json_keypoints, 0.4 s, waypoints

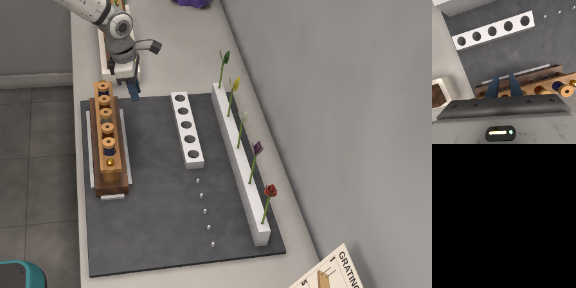R 588 162 176, 21 -4 -98, -19 -98 0, 22. Base. Camera 481 -999 1154, 21 68 -70, 98 -20 9
{"arm": {"points": [562.2, 166.7, 292.9, 591.8, 182.1, 175.8, 583.8, 141.1, 175.8]}, "base": [0.0, 0.0, 0.000]}

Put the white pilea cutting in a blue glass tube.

{"arm": {"points": [661.1, 151.5, 281.0, 727.1, 141.0, 179.2, 708.2, 103.7, 179.3]}}
